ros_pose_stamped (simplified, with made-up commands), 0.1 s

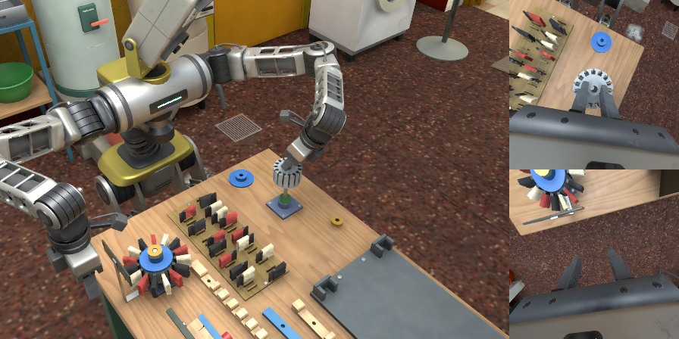R 439 -421 218, 0 0 -100, 100 -6 0, 50. L 408 161 169, -45 -7 -89, -16 99 0, 22. Base. Camera 1052 -566 1010, -54 51 -67, 67 74 2
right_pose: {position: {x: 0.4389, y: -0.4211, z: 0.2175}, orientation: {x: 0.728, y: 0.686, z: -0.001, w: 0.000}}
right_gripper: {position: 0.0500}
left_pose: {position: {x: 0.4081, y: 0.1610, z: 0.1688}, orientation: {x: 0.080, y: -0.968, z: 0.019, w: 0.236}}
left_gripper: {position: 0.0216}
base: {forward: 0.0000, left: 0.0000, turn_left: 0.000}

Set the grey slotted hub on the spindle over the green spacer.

right_pose: {position: {x: 0.4390, y: -0.4211, z: 0.2174}, orientation: {x: 0.728, y: 0.686, z: -0.002, w: 0.000}}
left_pose: {position: {x: 0.4080, y: 0.1610, z: 0.1441}, orientation: {x: 0.080, y: -0.968, z: 0.020, w: 0.236}}
left_gripper: {position: 0.0121}
